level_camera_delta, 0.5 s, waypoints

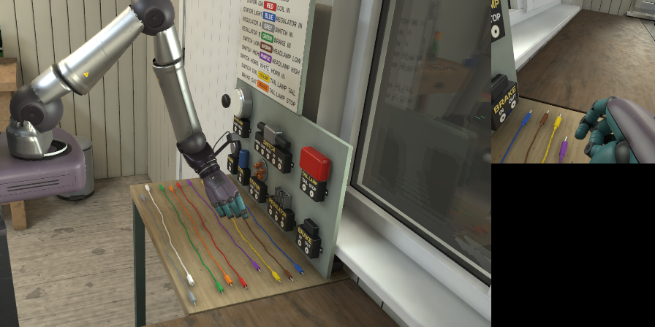R 38 618 1109, 48 87 10, 32 -7 -94, 20, tips 17 22 107, 17 71 108, 6 44 75, -10 40 66, -21 39 60. Base. Camera 742, 3 39 92, 100 -7 0

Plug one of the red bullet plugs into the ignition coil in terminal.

R625575483501539497499t500500500i500500500m500500500r500500501l500500499 B500500500
